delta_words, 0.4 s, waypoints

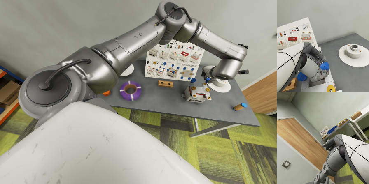R 574 295 -109, 34 17 92, 94 -6 -34, 104, tips 9 -10 133, 25 112 135, 7 113 135, -11 113 131. L 469 477 413, 32 95 0, -2 1 -100, 16, tips 16 -33 134, 27 -65 136, 7 -65 135, -11 -46 60. Base. Head 38 57. Camera 620, 0 83 55, 100 0 0

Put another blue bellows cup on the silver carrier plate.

R tipaway 0 L left 1 down 3 tipleft 1 close 15t494486496i497509497m500504498r500501501 B500500500 E499500
